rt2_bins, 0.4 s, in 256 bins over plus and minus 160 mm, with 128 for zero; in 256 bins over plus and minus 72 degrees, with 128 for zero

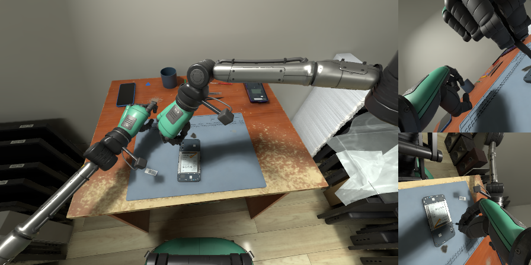R 436 62 846, 25 -2 -97, -59 79 -17, 0, tips 15 36 125, 21 47 122, 4 52 123, -9 33 67, -19 34 62. L 555 162 822, 74 -24 -63, -53 37 -76, 11, tips 17 -29 106, 18 -65 108, 7 -44 74, -10 -40 66, -21 -39 60. Base. Head 0 44. Camera 148 0 1259, 60 0 -80, 0 -100 0

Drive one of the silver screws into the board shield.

0 127 128 128 128 128 117 255 128 128 128 128 128 128 128 128 128 128 128 128 128 128 128 128 128 128 128 128 128 225 128 128 128 128 128 128 128 128 128 128 128 128 128 128 128 128 128 128 128 128
